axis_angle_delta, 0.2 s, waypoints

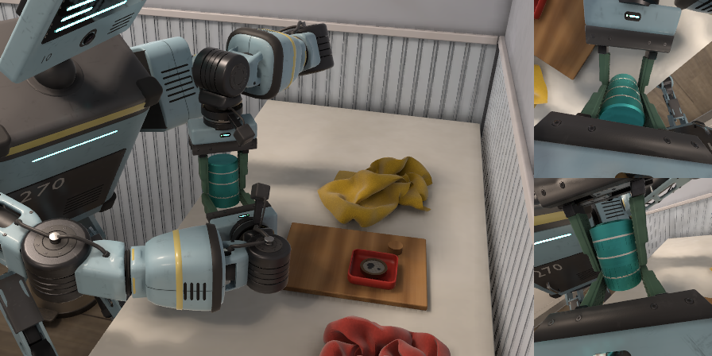R 403 154 134, -92 39 -1, 39 92 0, 55. L 405 154 164, -1 -1 -100, -51 -86 1, 55. Base. Camera 1110 -457 719, -60 62 -50, 71 70 1

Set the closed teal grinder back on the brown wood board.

right position: -0.3 -0.1 0.1; rotation: 0.22 -0.23 0.95 1.6; gripper: 6.8
left position: 0.0 0.0 0.0; rotation: -0.12 0.02 -0.99 1.2; gripper: 4.4
base: 0.0 0.0 0.0
